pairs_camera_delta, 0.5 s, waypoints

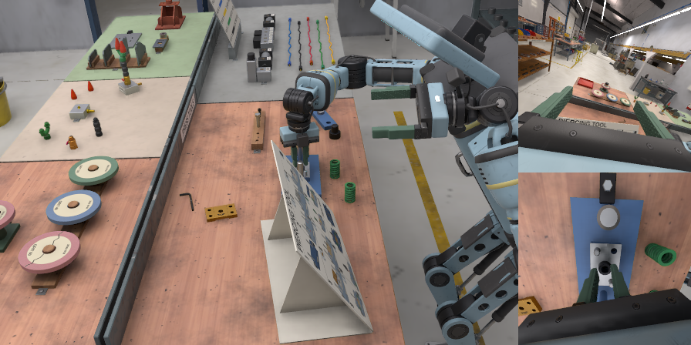R 128 -33 1773, 7 84 54, 97 -17 14, 23. L 224 -113 1075, -98 3 20, 13 -67 73, 110. Base. Camera 1013, -7 -84 -54

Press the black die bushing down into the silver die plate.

R: position x=+0 y=+4 z=+4 grip=-10 | L: position x=+0 y=+0 z=+0 | base forward=+0 left=+0 turn_left=+0.0
